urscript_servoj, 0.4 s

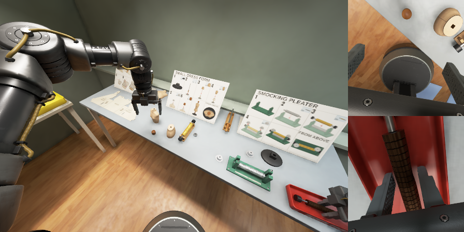R joints 73 102 -105 109 -58 -7 29, 222 -629 778, 0 0 -100, -91 41 0, 33. L joints 112 13 -113 82 -75 24 158, 584 141 989, 0 0 -100, 0 -100 0, 110. Torso joints 697. Base. Camera 132 1 1397, 72 1 -69, 2 -100 0
servoj([1.2720, 1.7718, -1.8382, 1.8976, -1.0149, -0.1194, 0.5108]) # right
rq_move(179) # right
servoj([1.9545, 0.2272, -1.9766, 1.4338, -1.3099, 0.4123, 2.7548]) # left
rq_move(0) # left
set_torso([0.697])
set_base([0.000, 0.000, 0.0000])

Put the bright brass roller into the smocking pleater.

servoj([1.2753, 1.7823, -1.8171, 1.9096, -1.0390, -0.1176, 0.5157]) # right
rq_move(157) # right
set_base([0.000, 0.000, 0.0003])
